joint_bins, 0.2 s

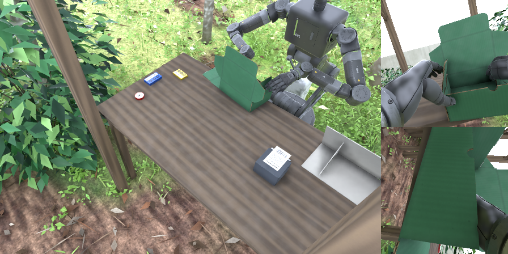R joints 62 35 -64 106 11 -49 -3, 627 -85 836, 79 -22 -57, 39 91 18, 0, tips 12 45 121, 20 57 125, 5 56 125, -13 56 123, -31 56 110. L joints 53 49 -62 132 -15 -65 97, 533 117 901, 68 -35 -64, -72 -20 -66, 82, tips 15 -1 125, 20 -97 126, 4 -100 125, -12 -95 122, -28 -96 106. Torso joints 186. Base. Camera 1555 707 1898, -40 -50 -77, -78 63 -1

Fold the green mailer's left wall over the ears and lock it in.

128 128 128 128 128 128 128 0 128 128 128 128 128 128 128 128 128 128 128 128 128 128 128 129 129 128 127 129 130 127 175 128 127 128 128 129 128 128 129 128 128 129 128 128 129 129 128 128 128 128
